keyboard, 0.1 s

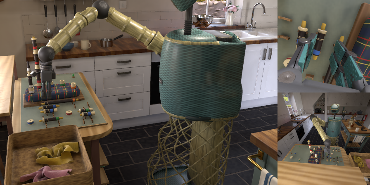R -518 630 1574, -10 100 -2, -32 -1 95, 40. Base. Camera 741, 0 36 93, 100 -1 0

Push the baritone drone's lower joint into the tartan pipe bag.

> d1 f4 s3 i1 q1 l1
